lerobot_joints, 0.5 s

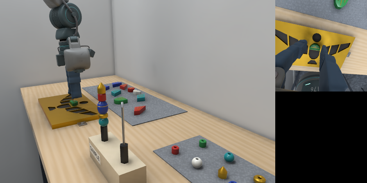R joints 7 31 122 -12 27 -155, 473 -81 49, -2 -9 -100, -37 -92 9, 43. Torso joints 224. Base. Camera 84 -739 269, 69 67 -28, 69 -73 -2
{"j1.pos": 7.4, "j2.pos": 31.2, "j3.pos": 122.0, "j4.pos": -11.6, "j5.pos": 27.5, "j6.pos": -155.3, "grip.pos": 47, "t1.pos": 224.3, "forward.pos": 0.0, "left.pos": 0.0, "turn_left.pos": 0.0}

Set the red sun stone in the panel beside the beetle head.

{"j1.pos": 6.5, "j2.pos": 42.3, "j3.pos": 97.7, "j4.pos": -4.3, "j5.pos": 45.3, "j6.pos": -112.8, "grip.pos": 47, "t1.pos": 224.2, "forward.pos": 0.0, "left.pos": 0.2, "turn_left.pos": 0.0}
